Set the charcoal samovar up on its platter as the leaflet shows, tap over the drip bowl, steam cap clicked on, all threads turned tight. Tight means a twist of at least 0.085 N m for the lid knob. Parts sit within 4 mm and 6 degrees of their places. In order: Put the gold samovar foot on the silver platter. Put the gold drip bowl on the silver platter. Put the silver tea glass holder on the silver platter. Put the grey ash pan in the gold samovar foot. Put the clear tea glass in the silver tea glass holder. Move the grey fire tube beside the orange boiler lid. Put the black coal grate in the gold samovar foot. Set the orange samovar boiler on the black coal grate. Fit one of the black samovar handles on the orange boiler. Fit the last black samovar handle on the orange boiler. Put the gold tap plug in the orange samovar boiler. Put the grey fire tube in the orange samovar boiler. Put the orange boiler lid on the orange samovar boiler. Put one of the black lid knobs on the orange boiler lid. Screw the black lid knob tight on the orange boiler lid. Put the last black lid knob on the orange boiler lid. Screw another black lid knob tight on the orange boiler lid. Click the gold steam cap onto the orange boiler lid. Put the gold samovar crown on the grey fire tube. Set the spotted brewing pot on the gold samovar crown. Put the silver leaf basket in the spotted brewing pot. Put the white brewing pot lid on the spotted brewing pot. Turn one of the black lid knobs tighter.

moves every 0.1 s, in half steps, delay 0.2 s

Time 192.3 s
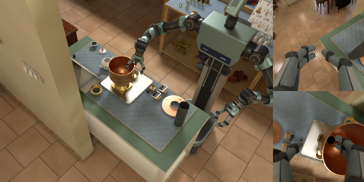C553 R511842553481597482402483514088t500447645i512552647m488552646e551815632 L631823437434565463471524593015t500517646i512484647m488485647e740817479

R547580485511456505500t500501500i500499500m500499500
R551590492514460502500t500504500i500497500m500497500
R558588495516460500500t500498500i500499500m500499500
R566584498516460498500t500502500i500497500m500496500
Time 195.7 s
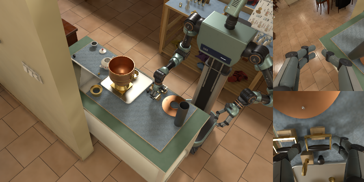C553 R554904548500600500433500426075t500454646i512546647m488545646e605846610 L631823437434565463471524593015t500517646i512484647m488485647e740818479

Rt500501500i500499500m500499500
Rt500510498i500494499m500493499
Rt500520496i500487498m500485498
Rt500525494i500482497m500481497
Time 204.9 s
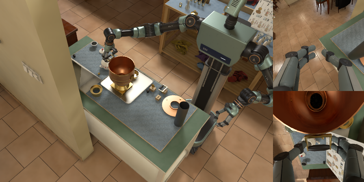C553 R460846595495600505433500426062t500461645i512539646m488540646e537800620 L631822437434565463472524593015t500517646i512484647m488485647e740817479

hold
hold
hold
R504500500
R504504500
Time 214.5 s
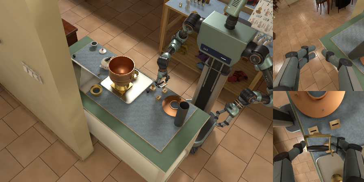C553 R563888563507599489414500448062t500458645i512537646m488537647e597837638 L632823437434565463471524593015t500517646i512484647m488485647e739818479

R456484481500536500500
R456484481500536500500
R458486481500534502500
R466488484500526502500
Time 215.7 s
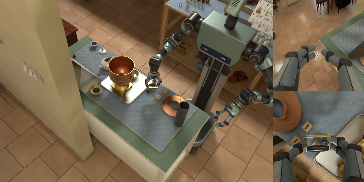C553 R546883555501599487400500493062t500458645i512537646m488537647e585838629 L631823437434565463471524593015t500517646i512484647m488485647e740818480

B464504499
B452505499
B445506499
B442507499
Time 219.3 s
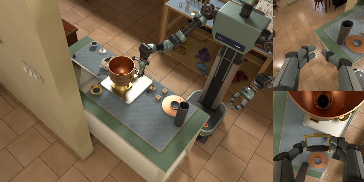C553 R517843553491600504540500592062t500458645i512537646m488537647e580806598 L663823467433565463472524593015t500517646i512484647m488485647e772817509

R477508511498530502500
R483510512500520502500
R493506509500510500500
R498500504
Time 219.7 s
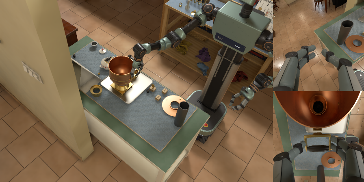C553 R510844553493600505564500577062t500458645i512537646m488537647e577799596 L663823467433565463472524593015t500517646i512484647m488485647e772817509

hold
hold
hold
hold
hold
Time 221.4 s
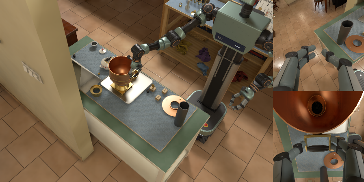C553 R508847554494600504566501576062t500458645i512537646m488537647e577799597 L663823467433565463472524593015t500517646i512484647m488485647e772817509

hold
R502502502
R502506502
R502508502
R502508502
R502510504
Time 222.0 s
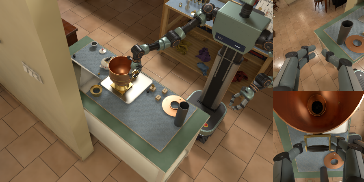C553 R508848554494600504566501576062t500458645i512537646m488537647e577799597 L663823467433565463472524593015t500517646i512484647m488485647e772817509

R502510504
R502510504
R502508502
R502508502
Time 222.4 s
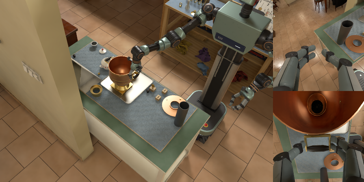C553 R508850554494600504566501576062t500458645i512537646m488537647e577800597 L663823467433565463472524593015t500517646i512484647m488485647e772817509

R502508502
R504510504
R504508504
R502504502
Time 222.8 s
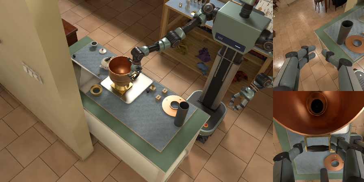C553 R508853554494600504566501576062t500458645i512537646m488537647e577800597 L663823467433565463472524593015t500517646i512484647m488485647e772817509

hold
hold
Rt500519497i500484497m500484497
Rt500506500i500494500m500495500
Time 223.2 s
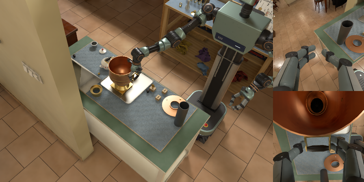C553 R509854554494600504566501576062t500458645i512537646m488537647e577800597 L663823467433565463472524593015t500517646i512484647m488485647e772817509

Rt500499500i500501500m500501500
Rt500498500i500502500m500502500
Rt500497500i500503500m500503500
Rt500497500i500504500m500504500
Rt500495500i500507500m500507500
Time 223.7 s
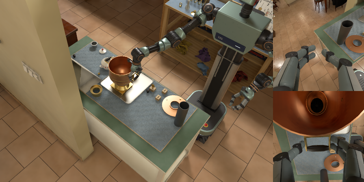C553 R509854553494600504566501576066t500456646i512539647m488539647e577800597 L663823467433565463472524593015t500517646i512484647m488485647e772817509

Rt500498500
hold
Rt500501500
R502494504
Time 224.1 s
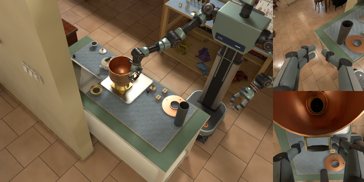C553 R509854553494600504566501576076t500452646i512545647m488545647e577800597 L663823467433565463472524593015t500517646i512484647m488485647e772817509

R504472502500498500500
R504448500502496502500t500501500i500499500
R504434500503490506500t500505500i500497500m500497500
R508434503503480510500t500503500
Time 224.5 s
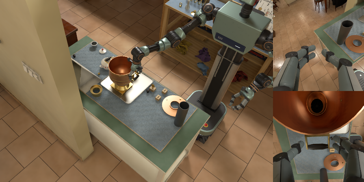C553 R509848553493600505564501577077t500452646i512546647m488546647e577800597 L663823467433565463472524593015t500517646i512484647m488485647e772817509

R519452510504468516500t500504500i500496500m500496500
R530476517504462520500t500502500
R543514525505460522500t500503500i500497500m500498500
R554544530503462522500t500501500i500499500
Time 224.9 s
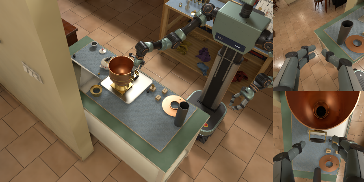C553 R512838555481598504546505589069t500457646i512542647m488543647e581809600 L663823467433565463472524593015t500517646i512484647m488485647e772817509

R564564535500460520500t500504500i500497500m500497500
R569570538499458522500t500501500i500498500
R571572540497456525500t500506500i500495500m500496500
R573572540497454523500t500502500i500498500
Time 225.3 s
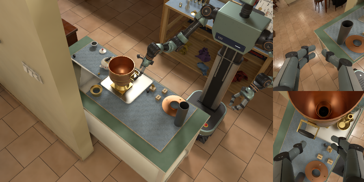C553 R523849561466594498520509598064t500459646i512540647m488541647e590825612 L663823467433565463472524593015t500517646i512484647m488485647e772817509

R573574542495454523500t500503500i500498500
R571576542490454521500t500508499i500493499m500493499
R569574542488456519500t500501500i500499500m500499500
R571574540486456520500t500507499i500495499m500494499
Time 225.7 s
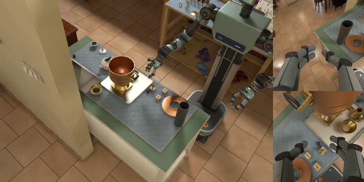C553 R538865569453586481483513598058t500463646i512537647m488538647e607839638 L663823467433565463472524593015t500517646i512484647m488485647e772817509

R565568537486458518500t500500501i500498500m500498500
R556558534488462516500t500503500
R545546527489470513500t500499500m500499500
R535536520491478509500
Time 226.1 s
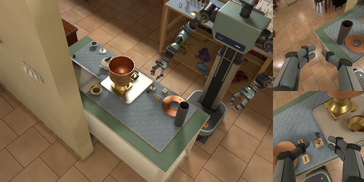C553 R554881577452575455448517584048t500468646i512533646m488533646e623834672 L663823467433565463472524593015t500517646i512484647m488485647e772818509

R521520512494486505500
R509508507
R502502504
hold
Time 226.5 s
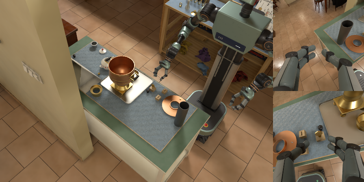C553 R559887580454571447438518577048t500467645i512532646m488532646e626831678 L663823467433565463472524593015t500517646i512484647m488485647e771818509

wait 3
R500498500
hold
hold
R500498502
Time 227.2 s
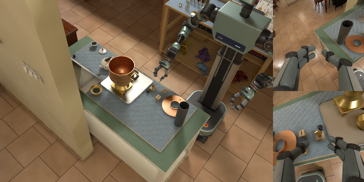C553 R559887580454571447438518577048t500467645i512532646m488532646e626831678 L663823467433565463472524593015t500517646i512484647m488485647e771818510

hold
R498502500
R491514489498500502500
R483528476
R476536469
R474538469500502500500
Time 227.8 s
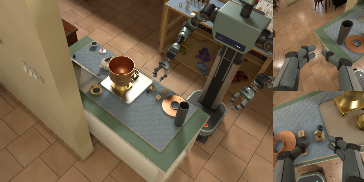C553 R557889578454570446438518577048t500467645i512532646m488532646e628834673 L663823467433565463472524593015t500517646i512484647m488485647e771818510

R479532474
R484526480
R486518487
R491514491
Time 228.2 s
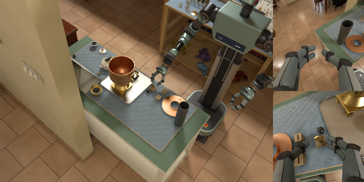C553 R553897572453571447439518577048t500467645i512532646m488532646e628839664 L663823467433565463472524593015t500517646i512484647m488485647e771818509

R495508494
hold
hold
hold
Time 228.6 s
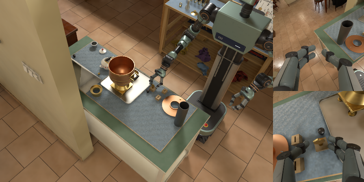C553 R550900569453570447439518577048t500467645i512532646m488532646e628841659 L663823467433565463472524593015t500517646i512484647m488485647e772818509

Rt500508500i500492500m500492500
R502498502500500498500t500512500i500489500m500489500
Rt500512500i500489500m500489500
Rt500504500
Rt500503499i500498500m500498500
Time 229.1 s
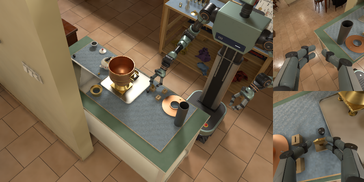C553 R550900569454571447439518577032t500476645i512525646m488525646e628841660 L663823467433565463472524593015t500517646i512484647m488485647e772818509

Rt500506498i500496499m500497499
Rt500510496i500493498m500495498
Rt500509497
Rt500509497i500490497m500495499
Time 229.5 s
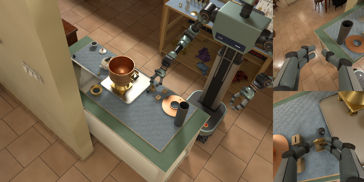C553 R550900569454571447439518577023t500480644i512523647m488518645e628841660 L663823467433565463472524593015t500517646i512484647m488485647e772818509

Rt500507498
R500496502t500507498i500489497
R500480502i500488497
R500462502
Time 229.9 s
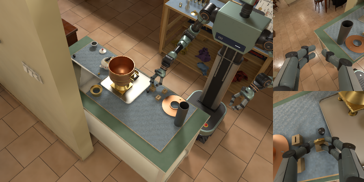C553 R550900569454571447439518577020t500482644i512523647m488514644e628840660 L663823467433565463472524593015t500517646i512484647m488485647e772818509

R498456504
R491458511
R469466528
R445476543500502500500
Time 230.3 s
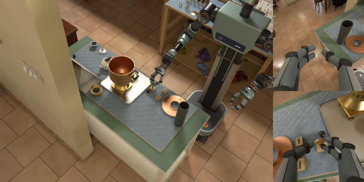C553 R550892570454571447439518577020t500481644i512523647m488514644e625838664 L663823467433565463472524593015t500517646i512484647m488485647e772818509

R428482555
R428482555498502500500
R441482547
R458486535500502502500
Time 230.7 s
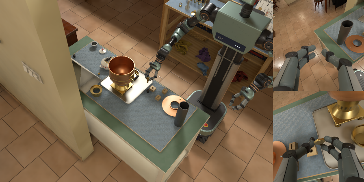C553 R535887580453571447440519578020t500481644i512523647m488514644e610829673 L663823467433565463472524593015t500517646i512484647m488485647e772818509

R478490519
R495496507
hold
hold
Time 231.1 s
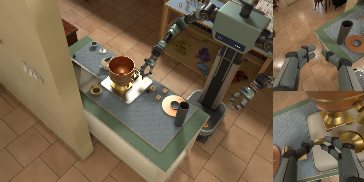C553 R529886585453571447440518578020t500481644i512523647m488514644e606824676 L663823467433565463472524593015t500517646i512484647m488485647e772818509

hold
hold
R502492500 L502494502
R502482500e500484500 L502482502e500486500
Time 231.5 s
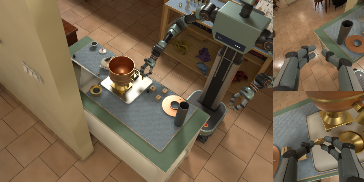C553 R529886585452571448440518578020t500481644i512523647m488514644e606824675 L663823467433565463472524593015t500517646i512484647m488485647e772818509

R502466502i500487496m500499500e500468498 L502468502e500468502
R502454502e498456500 L502454502e500456500
R502446502e494452505 L504446502e499454494
R502446502e494452505 L502448502e499454494
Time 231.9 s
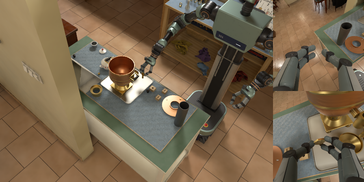C553 R529881585452571448440518578020t500481644i512523647m488513644e606821676 L663818467433565463472524593015t500517646i512484647m488485647e772814509

R500456502e498458500 L502458502e498460500
R500460502e500462498 L502462502e498464502
R502458500e500462498 L502460502e498462500
R502460500e500462498 L502460502e498462500
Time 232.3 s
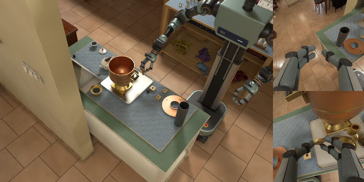C553 R529871585452571448441518578019t500481644i512523647m488513644e605811676 L663807467433565463472524593015t500517646i512484647m488485647e772804508

R502466502e504466496 L502464502e498466504
R502476502e505474493 L502476502e499474510
hold
hold
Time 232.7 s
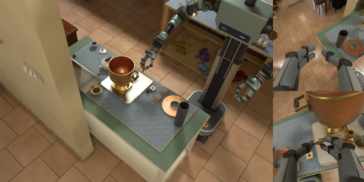C553 R529863585452571448440518578019t500481644i512523647m488513644e605801676 L663799467433565463472524593015t500517646i512484647m488485647e772795509

L502498500
hold
hold
R497476506
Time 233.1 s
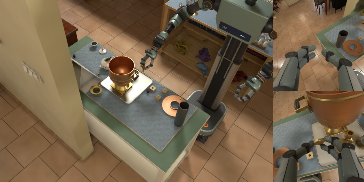C553 R529863585452571448440518578019t500481644i512523647m488513644e606801675 L663799467433565463472524593015t500517646i512484647m488485647e772795509

R485460514
R463470528
R441486543500502500500
R430494552
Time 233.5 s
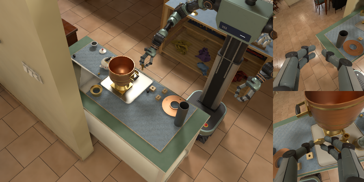C553 R525857588452571448441518578019t500481644i512523647m488513644e601795679 L663799467433565463472524593015t500517646i512484647m488485647e772794509

R432498552
R444500541
R461498531500502500500
R482496516
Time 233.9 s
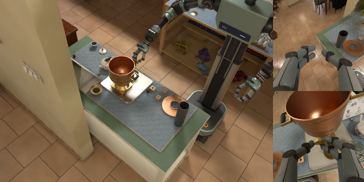C553 R510858598452571448441518579019t500481644i512523647m488513644e594789679 L663799467433565463472524593015t500517646i512484647m488485647e772794509

hold
R502498502t500507499i500486495
hold
hold
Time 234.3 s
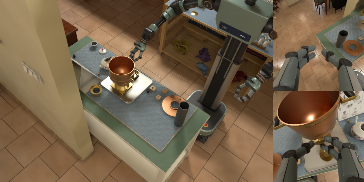C553 R508857600452571448442518579019t500481645i512522647m488513644e593789678 L663799467433565463472524593015t500517646i512484647m488485647e772794509

Rt500509497m500499500
R504502500
R504506498498502500500
R504508500
